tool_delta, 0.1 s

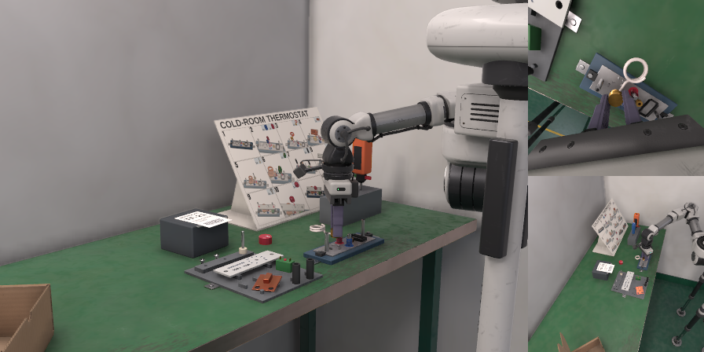R 162 426 1368, 0 100 -1, -3 1 100, 23. Base. Camera 1284, 0 21 98, 100 1 0

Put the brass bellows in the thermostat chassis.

R500500502500500500496 B500500500
